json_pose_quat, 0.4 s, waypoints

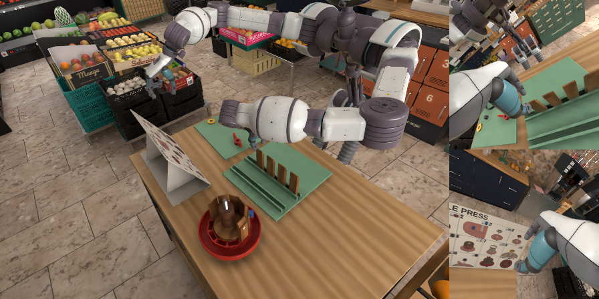R 823 -348 1203, 0 0 -100, 94 -35 0, 43, tips 21 14 154, 21 101 155, 8 54 93. L 609 47 1048, -4 -7 -100, 99 16 -5, 12, tips 22 -35 153, 23 -81 155, 9 -54 92. Base. Camera 1136 698 1806, -36 -64 -68, -82 56 -10
{"right": {"position": [0.823, -0.348, 1.203], "rotation": [0.002, 0.822, 0.569, 0.001], "gripper": 0.043, "thumb": [0.021, 0.014, 0.154], "index": [0.021, 0.101, 0.155], "middle": [0.008, 0.054, 0.093]}, "left": {"position": [0.609, 0.047, 1.048], "rotation": [0.008, 0.646, 0.762, -0.040], "gripper": 0.012, "thumb": [0.022, -0.035, 0.153], "index": [0.023, -0.081, 0.155], "middle": [0.009, -0.054, 0.092]}, "base": [0.000, 0.000, 0.000]}

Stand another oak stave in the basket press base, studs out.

{"right": {"position": [0.823, -0.347, 1.204], "rotation": [0.002, 0.822, 0.569, 0.000], "index": [0.022, 0.101, 0.155]}, "left": {"position": [0.597, 0.038, 1.030], "rotation": [0.007, 0.645, 0.763, -0.044], "gripper": 0.013, "thumb": [0.021, -0.034, 0.153], "middle": [0.009, -0.054, 0.093]}}
